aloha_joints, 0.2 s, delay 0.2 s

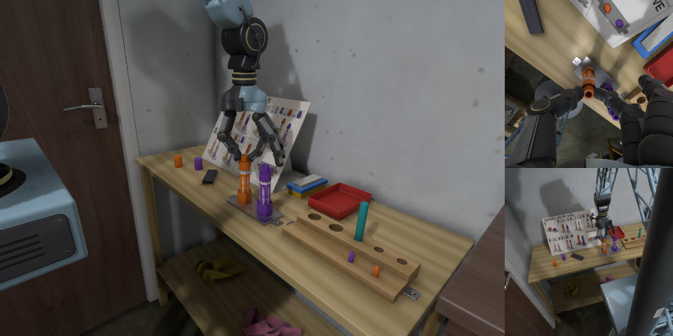R joints -23 24 -18 122 12 35 49, 590 71 952, 1 0 -100, 61 -80 1, 14, tips 0 -20 175, 30 94 176, 0 17 177, -30 95 176. Torso joints 498. Camera 134 -455 1179, 63 69 -36, 74 -67 1
[-0.410, 0.415, -0.322, 2.133, 0.216, 0.616, 0.857, 0.09, 0.000, -0.020, 0.175, 0.030, 0.094, 0.176, 0.000, 0.017, 0.177, -0.030, 0.095, 0.176, 0.498]

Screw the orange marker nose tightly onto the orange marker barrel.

[-0.347, 0.408, -0.250, 2.130, 0.168, 0.617, 0.622, 0.11, 0.000, -0.022, 0.176, 0.030, 0.094, 0.176, 0.000, 0.019, 0.177, -0.030, 0.094, 0.176, 0.498]
